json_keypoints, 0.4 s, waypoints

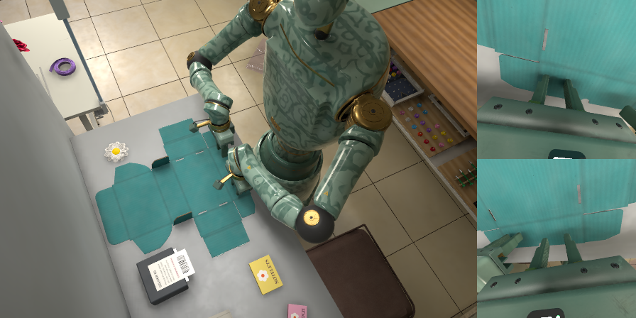R 364 -14 53, 2 21 -98, -10 -97 -22, 30. L 381 119 15, 1 1 -100, -10 -99 -1, 30. Base. Camera 688 479 1117, -30 -36 -88, -85 51 8
{"right": {"points": [361.9, -39.8, 170.3, 366.9, 10.3, 58.5, 362.0, -38.3, 47.7]}, "left": {"points": [379.8, 117.9, 135.2, 378.0, 93.7, 15.0, 383.1, 143.6, 15.3]}, "base": [0.0, 0.0, 0.000]}

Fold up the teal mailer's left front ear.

{"right": {"points": [361.8, -42.1, 133.1, 367.1, 10.7, 22.6, 362.2, -37.6, 10.6]}, "left": {"points": [385.9, 182.5, 155.1, 382.9, 149.0, 37.2, 388.0, 199.3, 33.7]}, "base": [0.0, 0.1, 0.000]}
